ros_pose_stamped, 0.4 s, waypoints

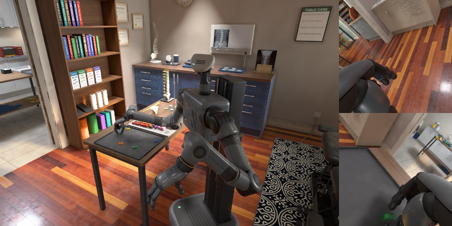R 513 -537 31, 7 0 -100, 89 -45 6, 7, tips 17 30 123, 25 62 125, 6 44 75, -13 40 67. L 422 455 259, 0 0 -100, -100 0 0, 96, tips 17 13 122, 29 -106 123, 6 -107 125, -18 -107 121. Base. Camera 586 1006 833, -28 -87 -39, -95 31 -1
right_pose: {position: {x: 0.5129, y: -0.5367, z: 0.0309}, orientation: {x: 0.850, y: 0.526, z: 0.028, w: 0.019}}
right_gripper: {position: 0.0069}
right_thumb: {thumb_x: 0.0169, thumb_y: 0.0296, thumb_z: 0.1233}
right_index: {index_x: 0.0249, index_y: 0.0622, index_z: 0.1251}
right_middle: {middle_x: 0.0056, middle_y: 0.0437, middle_z: 0.0751}
right_ring: {ring_x: -0.0131, ring_y: 0.0402, ring_z: 0.0669}
left_pose: {position: {x: 0.4217, y: 0.4546, z: 0.2586}, orientation: {x: -0.708, y: 0.706, z: 0.000, w: 0.000}}
left_gripper: {position: 0.0960}
left_thumb: {thumb_x: 0.0169, thumb_y: 0.0127, thumb_z: 0.1220}
left_index: {index_x: 0.0291, index_y: -0.1060, index_z: 0.1235}
left_middle: {middle_x: 0.0056, middle_y: -0.1069, middle_z: 0.1246}
left_ring: {ring_x: -0.0180, ring_y: -0.1070, ring_z: 0.1210}
base: {forward: 0.0000, left: 0.0000, turn_left: 0.000}

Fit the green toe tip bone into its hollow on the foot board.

right_pose: {position: {x: 0.5129, y: -0.5367, z: 0.0238}, orientation: {x: 0.850, y: 0.525, z: 0.027, w: 0.020}}
right_gripper: {position: 0.0000}
right_thumb: {thumb_x: 0.0170, thumb_y: 0.0353, thumb_z: 0.1234}
right_index: {index_x: 0.0245, index_y: 0.0523, index_z: 0.1242}
right_middle: {middle_x: 0.0056, middle_y: 0.0437, middle_z: 0.0755}
right_ring: {ring_x: -0.0131, ring_y: 0.0402, ring_z: 0.0673}
left_pose: {position: {x: 0.4217, y: 0.4546, z: 0.2587}, orientation: {x: -0.708, y: 0.706, z: 0.000, w: 0.000}}
base: {forward: -0.0003, left: 0.0000, turn_left: 0.000}
